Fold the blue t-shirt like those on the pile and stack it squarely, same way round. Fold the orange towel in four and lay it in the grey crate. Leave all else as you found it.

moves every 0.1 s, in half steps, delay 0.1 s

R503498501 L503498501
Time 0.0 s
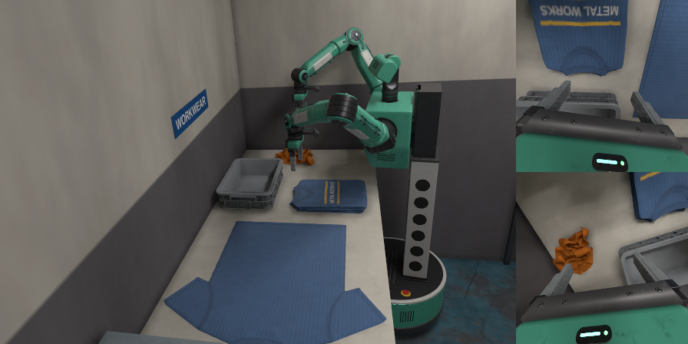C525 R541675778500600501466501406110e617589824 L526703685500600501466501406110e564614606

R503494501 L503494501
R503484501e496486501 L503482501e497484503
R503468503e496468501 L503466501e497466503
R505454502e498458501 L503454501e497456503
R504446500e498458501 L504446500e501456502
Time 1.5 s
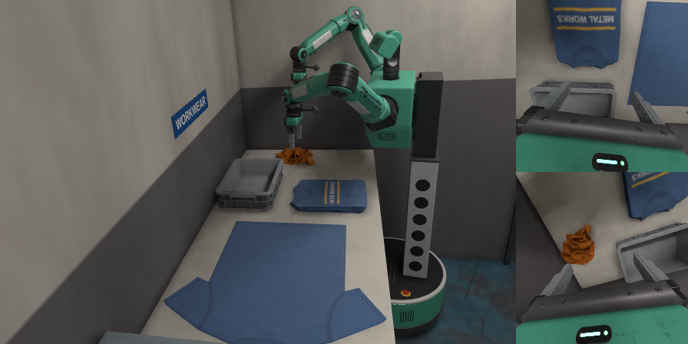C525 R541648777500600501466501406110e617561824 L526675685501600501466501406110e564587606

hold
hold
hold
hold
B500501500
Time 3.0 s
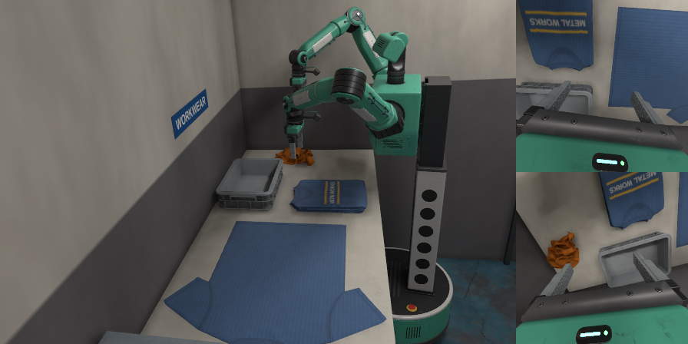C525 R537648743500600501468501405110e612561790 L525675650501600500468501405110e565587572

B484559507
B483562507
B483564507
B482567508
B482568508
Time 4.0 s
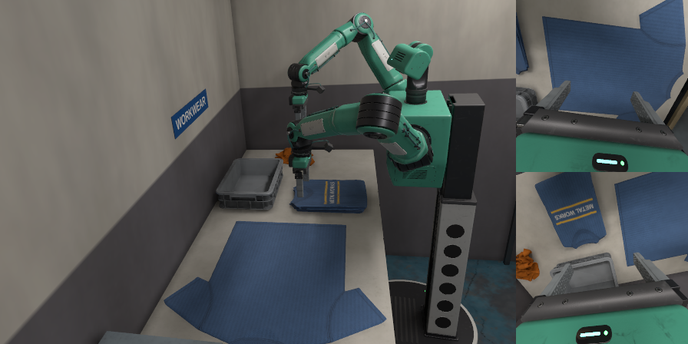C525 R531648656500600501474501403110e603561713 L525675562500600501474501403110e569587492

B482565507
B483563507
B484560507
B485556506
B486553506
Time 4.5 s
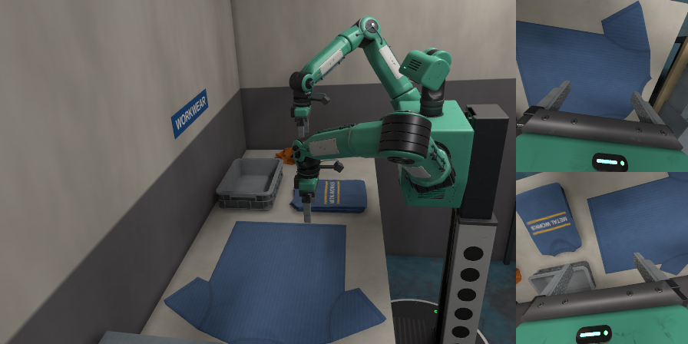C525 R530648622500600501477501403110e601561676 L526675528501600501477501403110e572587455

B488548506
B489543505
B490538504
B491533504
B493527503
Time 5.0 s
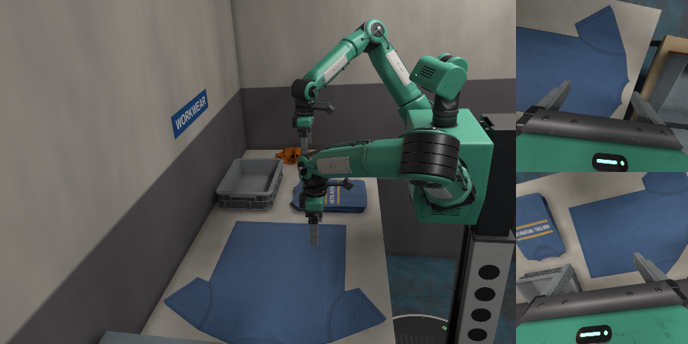C525 R530648596500600501478501402110e599561652 L527675502501600501478501402110e575587430

B495521502
B496514502
B498508501
hold
hold
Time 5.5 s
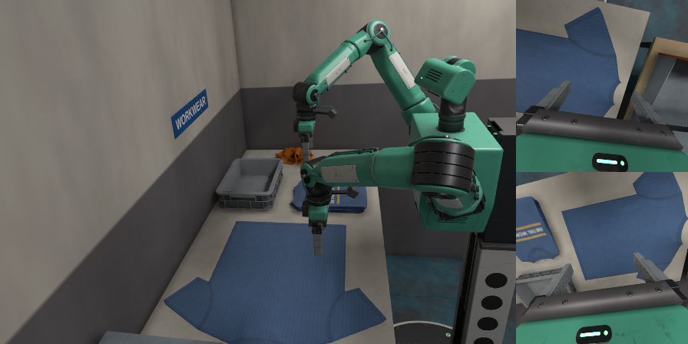C525 R530648588500600501479501402110e599561645 L528675494500600501479501402110e576587422

hold
hold
hold
hold
L503500497
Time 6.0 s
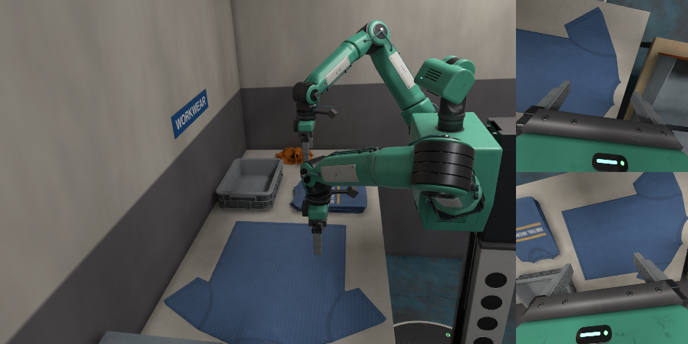C525 R530648588500600501479501402110e599561644 L528675494501600501479501402110e576587422

L502502489
L502504478498500501500
L503508464e518508485
L506512455499500503500e525514477
L507518448497502503500e527522470
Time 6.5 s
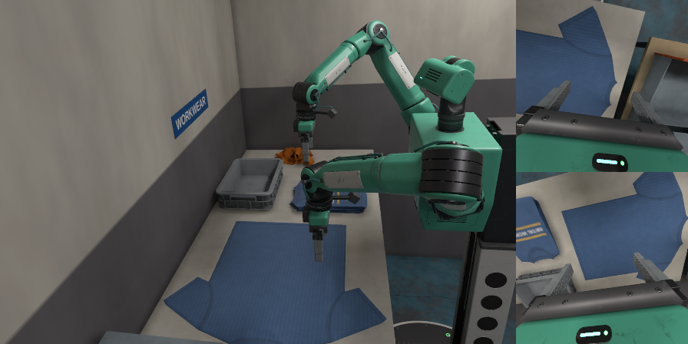C525 R530648589500600501479501402110e599561644 L528677487500600500479500402110e581590417

L510524444e528528468
L513530441497504499500e531534464
L519536439497506499500e535542463
L524544441497508499500
L530552450499510498500
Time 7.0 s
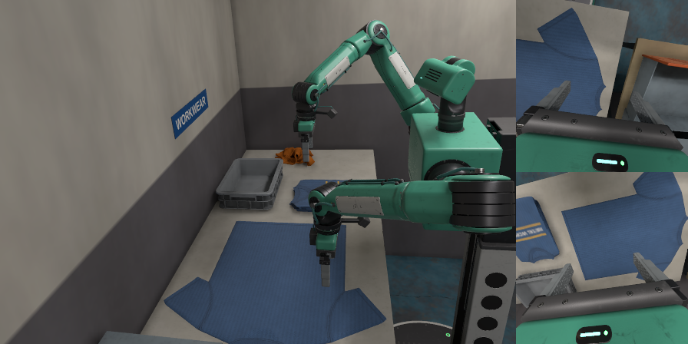C525 R530648589500600501479501402110e599561644 L531687471500600499474499403110e591602406

L533560459500514496500e528568461
L537566468502518495500e521580466
L538572483504522494500e517586467
L539574500504526494500e507590474
L540576514504530494500e498598479
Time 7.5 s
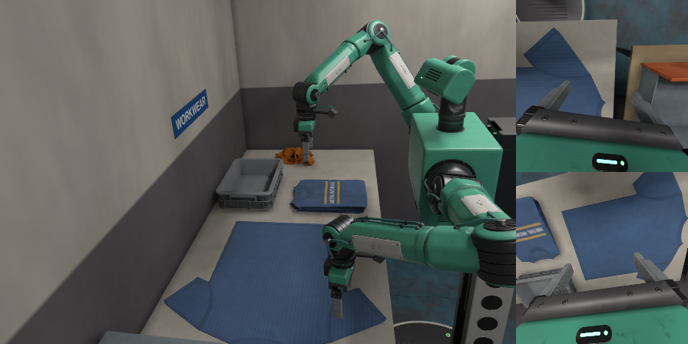C525 R530648588500600501479501402110e599561644 L541706464505600502456504410110e597623396

L539574528505534496500e492600486
L536572542506538498500e484602491
L536568553506542498500
L533560562506546498500
L532552565506546498500e455584517
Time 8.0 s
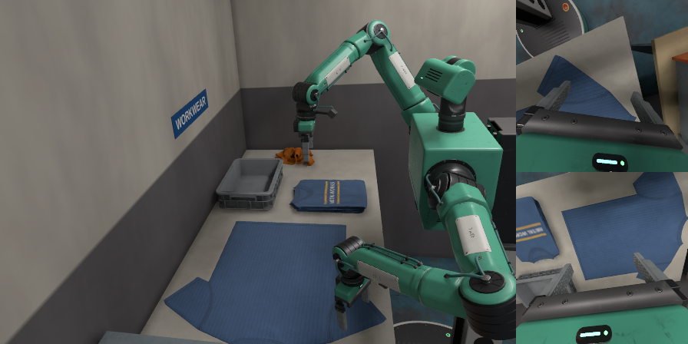C525 R530648589500600501479501402110e599561644 L550726476509599505426510433110e592649395

L531546567504548500500e449568522
L528540571504552505500e443562529
L526534567502550506500e443556531
L526526561501546504500e444546533
L523520553500544506500e445534534
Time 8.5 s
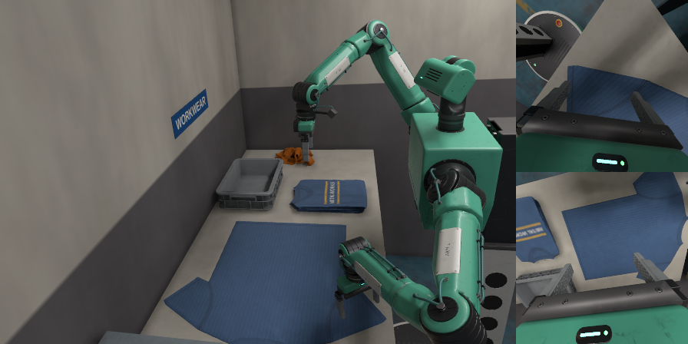C525 R530648589500600501479501402110e599561644 L557737495508600504403508477110e577665403

L519514548500542506500e448528533
L517510543500538506500e452520532
L516508535498534507500e456514530
L513506527498530505500e462510528
L511504522498524505500e466504524
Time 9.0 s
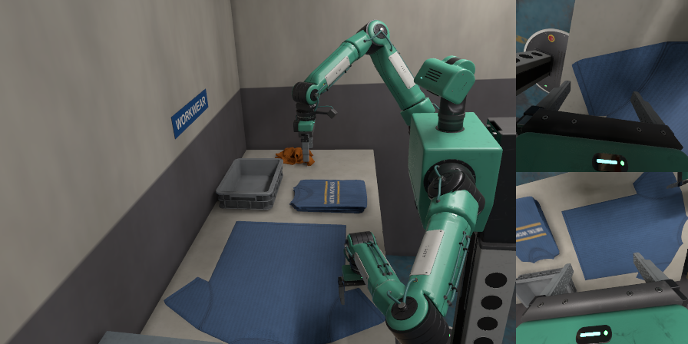C525 R530648589500600501479501402110e599561644 L561740504503600501400503508110e565670411

L508502516498520505500e473502519
L507500512499514503500e482502514
L506500509500508500500
hold
hold
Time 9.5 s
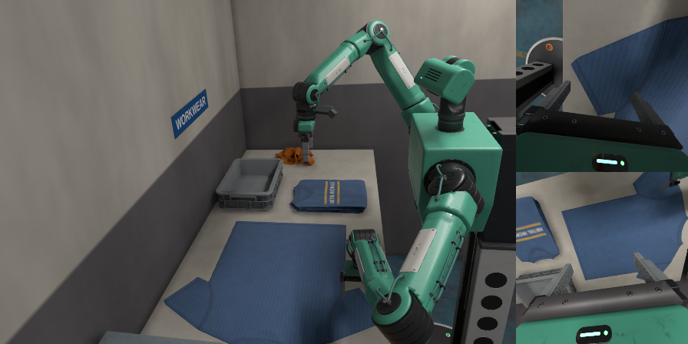C525 R530648589500600501479501402110e599561644 L562740506501600500402501520110e561671414

hold
hold
hold
L503496503
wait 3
R511514513500514500494e495508515
R520532524500528500488e495516532
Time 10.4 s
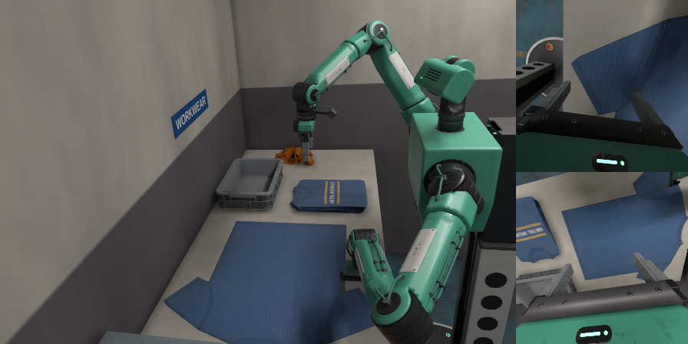C525 R530648589500600501477501403107e599562646 L562740506501600500402501520110e560671414

R525542531500532500500e493524543
R526544533500532500494e489528549
R528546532500532500500e489532554
R529550531500530500494e489538554
R530556533500530500500e490542556
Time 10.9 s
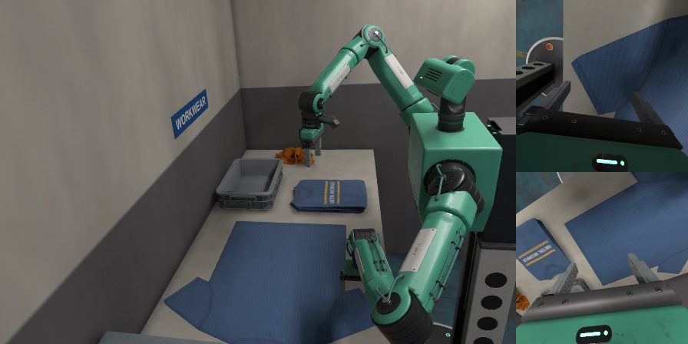C525 R537660597500600501449501414086e597569659 L562740507501600500402501520110e561671414

R531558535500532500495e488546558
R532560537500532500500e488550558
R532562539500532500494e490554557
R532566539500532500500e493558559
R534568538500532500494e493566559
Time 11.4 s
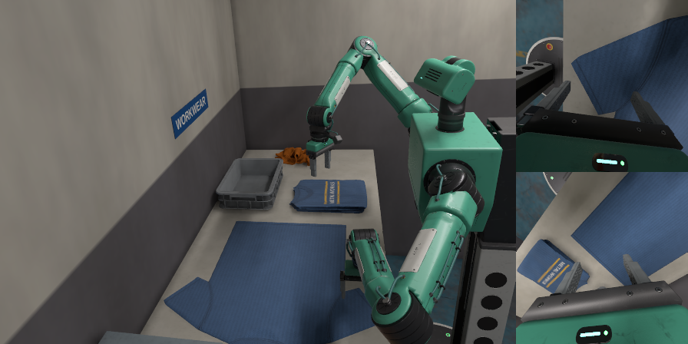C525 R545677607500600501426501433075e595583675 L562740507501600500402501520110e561671414

R534568536500532500500e492578563
R532570537500532500494e495590564 L503500501499500503488
R532574537500532500500e499598565 L506504500
R531574535500532500494e504600559 L508506499500500500488
R530574533500532500500e509594550 L510508498
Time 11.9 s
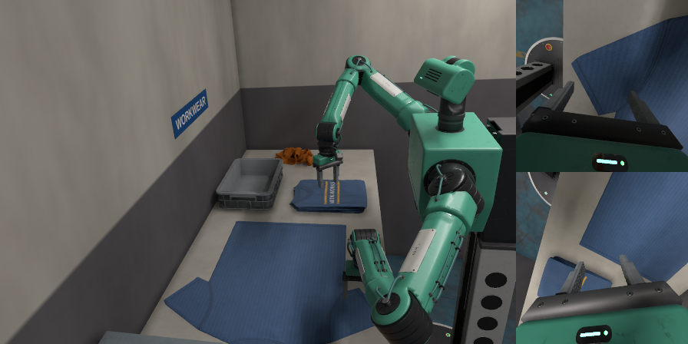C525 R553697617500600500409500458057e595607692 L563741506500600500402500520088e561671414

R529574531500532500494e513582540 L510512498500500500489
R529574530500532500500e514572531 L512514497
R525574527500532500494e516574530 L512514497500500500488
R525574525500530500500e513566523 L512514497
R522572524500530500494e514562518 L512514497500500500488
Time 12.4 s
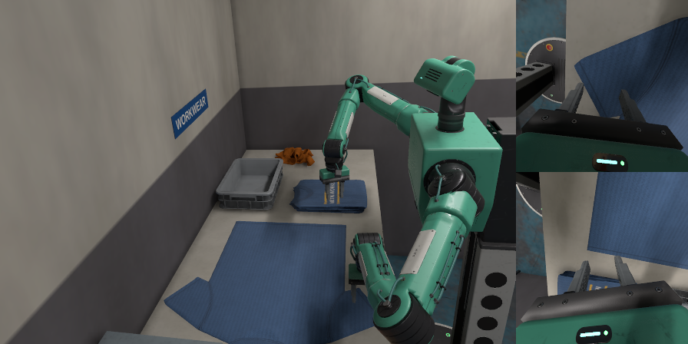C525 R560719625500600500401500488045e600628702 L565745506500600500402500520063e562673414

R519570521501532502500e515566516 L512516497
R517570517501532502496e517570515 L510516498500500500489
R517566515500528500500e512560508 L508516499
R514564514500524500500e503542503 L510516498500500500495
R510560509500514500500 L508516499
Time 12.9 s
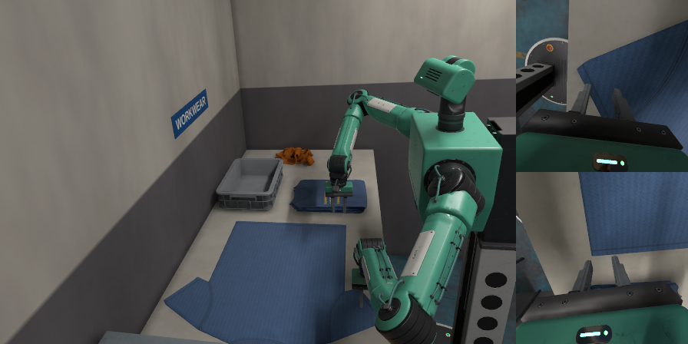C525 R564738630500600500401500516035e603644705 L568749506500600500402500520036e563675414

R510558505 L506514498
R508554503 L504512499
R505546502 L504510499
R503526501e499522498
R502506499e501516497
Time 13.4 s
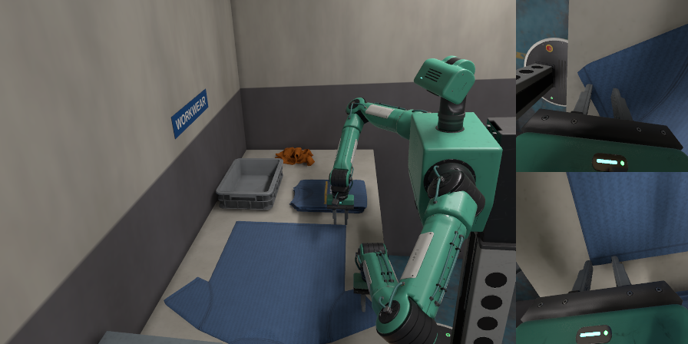C525 R566753631500600500402500520035e602652704 L569753505500600500402500519035e563676415

Re500502500 L503500501
hold
hold
R502502499 L502500499
L502502499
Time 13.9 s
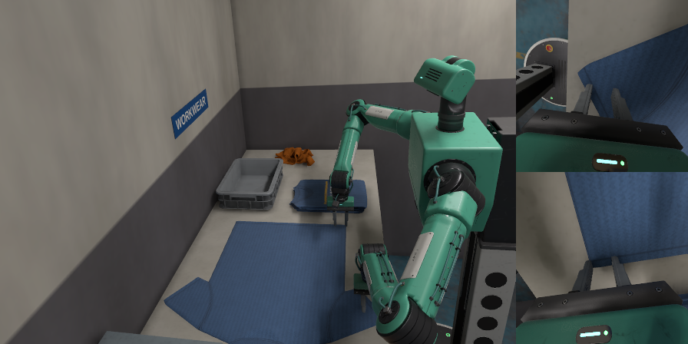C525 R566753631500600500402500520035e602652704 L569753505500600500402500520035e563677415

R502504499 L502504499
R502504499 L502504499
R503504501 L502504499
R503504501 L503504501
R502504499 L503504501
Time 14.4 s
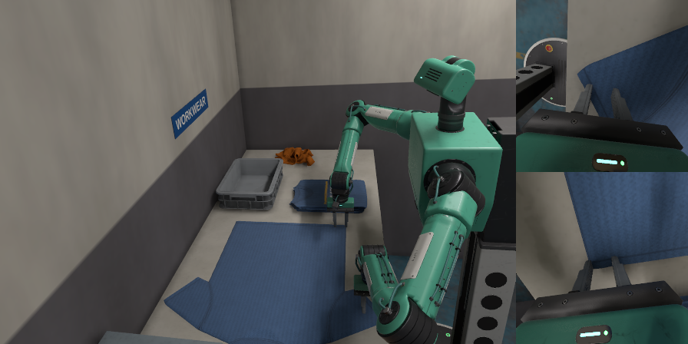C525 R566754631500600500402500520035e602653704 L569754505500600500402500520035e563677415

R502504499 L502504499
hold
hold
R500504500500500500493 L500504500500500500493
L498502501
R498504501500500500495 L496502500498500501495
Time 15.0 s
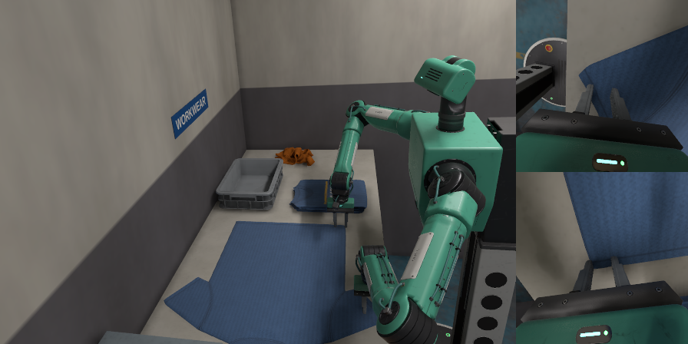C525 R565755631499600500402499520028e602653704 L569755505500600500402500520028e563677415

R496504501 L494504500
R497504503499500498496 L494504500500500500495
R496504501 L494502500
R496504501500500500494 L496504500501500502495
R496504501 L496504500
